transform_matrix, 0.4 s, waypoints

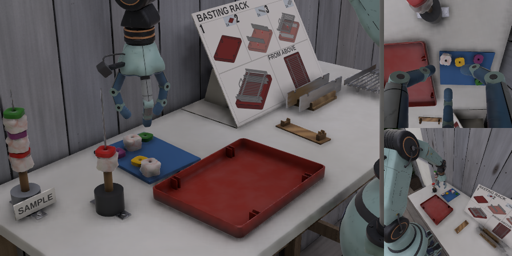R 461 185 146, -1 0 -100, 84 -55 -1, 53, tips 0 -35 146, 30 17 146, -30 18 146. Base. Camera -360 940 618, 61 -67 -41, -74 -67 -1
matrix: 0.548 0.836 -0.007 0.461 0.836 -0.548 0.004 0.185 -0.001 -0.008 -1.000 0.146; gripper: 0.053; thumb: 0.000 -0.035 0.146; index: 0.030 0.017 0.146; middle: -0.030 0.018 0.146
base: 0.000 0.000 0.000

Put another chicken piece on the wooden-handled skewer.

matrix: 0.638 0.770 -0.001 0.453 0.770 -0.638 0.001 0.181 0.000 -0.002 -1.000 0.034; index: 0.030 0.018 0.146
